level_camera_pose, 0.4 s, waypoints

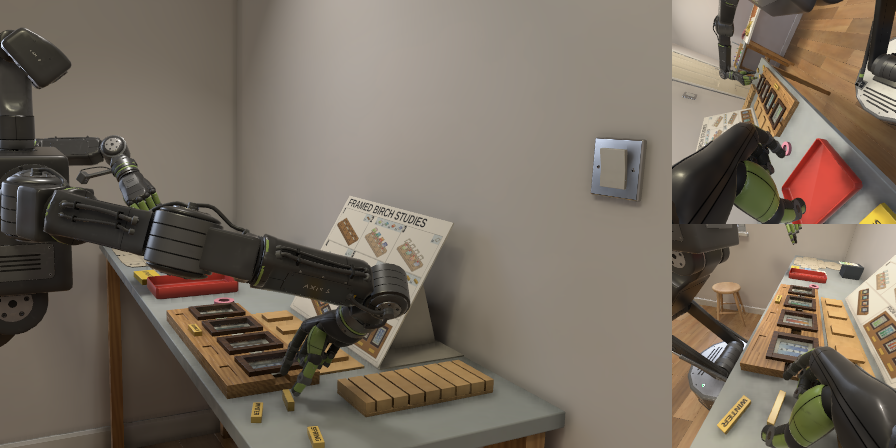R -58 414 1020, -48 87 -15, -30 -1 95, 42, tips 15 8 125, 15 86 125, 6 43 74, -10 40 66, -21 39 59. L -464 297 1683, 39 91 15, -36 0 93, 38, tips 15 -11 125, 15 -82 125, 6 -44 74, -10 -41 66, -21 -39 60. Base. Camera 461, 0 16 99, 100 -3 0
R485603505452587485470499595042t500500500i500500500m500500500r500500500l500500500 L384574671539591515464500593038t500500500i500500500m500500500r500500500l500500500 B500500500

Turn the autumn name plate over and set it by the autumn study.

R485612505452587489477499597042t500499500l501500499
